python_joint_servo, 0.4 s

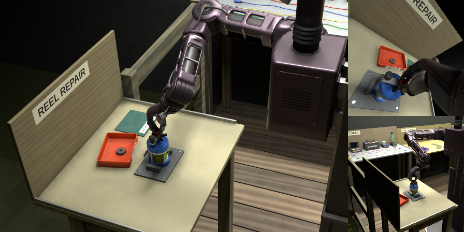R joints 95 15 -120 111 51 -81 126, 473 -8 131, -1 1 -100, 94 -33 -1, 9, tips 14 29 104, 20 49 105, 5 53 105, -9 33 51, -18 34 46. Torso joints 754. Base. Camera -98 1067 1075, 35 -73 -59, -92 -39 -6
arm.servo_j([1.654, 0.268, -2.089, 1.941, 0.885, -1.413, 2.205])
arm.gripper.move(0.009)
arm.move_thumb(0.014, 0.029, 0.104)
arm.move_index(0.020, 0.049, 0.105)
arm.move_middle(0.005, 0.053, 0.105)
arm.move_ring(-0.009, 0.033, 0.051)
arm.move_little(-0.018, 0.034, 0.046)
torso.move(0.754)
base.move(0.000, 0.000, 0.000)

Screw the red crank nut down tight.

arm.servo_j([1.802, -0.019, -2.282, 1.680, 1.433, -1.413, 2.695])
arm.gripper.move(0.000)
arm.move_thumb(0.013, 0.039, 0.101)
arm.move_index(0.019, 0.043, 0.103)
arm.move_middle(0.005, 0.047, 0.103)
arm.move_ring(-0.009, 0.034, 0.048)
arm.move_little(-0.018, 0.035, 0.043)
torso.move(0.756)
